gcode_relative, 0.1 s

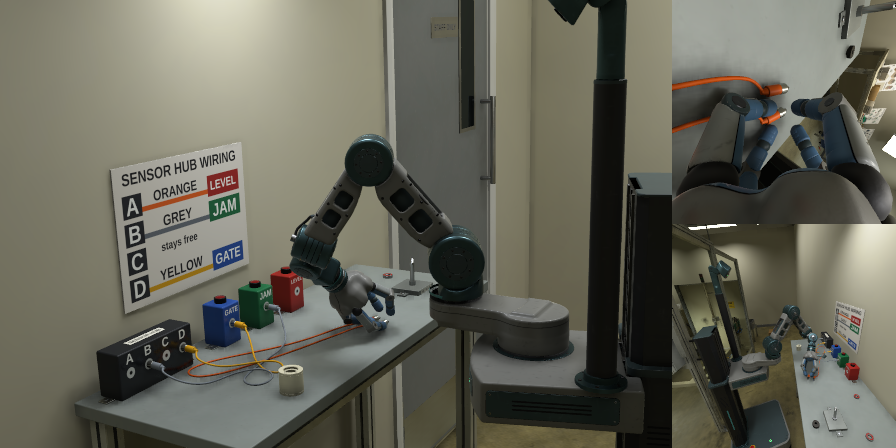R 414 -216 31, -45 -59 -67, -85 5 52, 34, tips 0 -26 158, 26 0 158, 0 27 158, -26 0 157. Base. Camera 35 1632 683, 24 -94 -22, -97 -24 -4

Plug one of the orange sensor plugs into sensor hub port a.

G91 G1 X0.0 Y0.0 Z0.0 A0.0 B0.0 C0.0 S33.9
